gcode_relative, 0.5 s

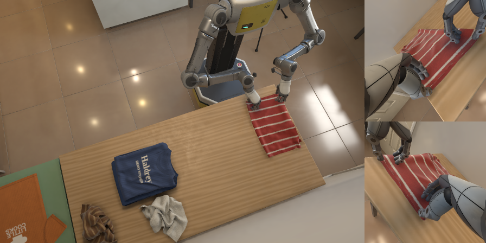R 492 -84 820, 0 0 -100, 94 35 0, 30, tips 15 28 134, 25 74 136, 7 74 135, -11 74 131. L 499 98 819, 0 0 -100, -94 34 0, 30, tips 15 -27 134, 25 -74 135, 7 -74 135, -11 -74 131. Base. Camera 1001 -757 2459, -31 11 -94, 33 94 0

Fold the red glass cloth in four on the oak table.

T1 G91 G1 X2.6 Y1.9 Z-3.8 A0.0 B0.0 C0.0 S9.9
T1 M100 (thumb) 1.5 8.4 0.2
T1 M100 (index) 0.1 -11.4 -0.3
T1 M100 (middle) 0.0 -9.0 0.2
T1 M100 (ring) 0.0 -9.4 0.1
T2 G91 G1 X2.9 Y-1.9 Z-3.9 A0.0 B0.0 C0.0 S13.3
T2 M100 (thumb) 1.5 -8.0 0.2
T2 M100 (index) 0.0 9.1 0.1
T2 M100 (middle) 0.0 7.5 0.5
T2 M100 (ring) 0.0 8.6 0.0
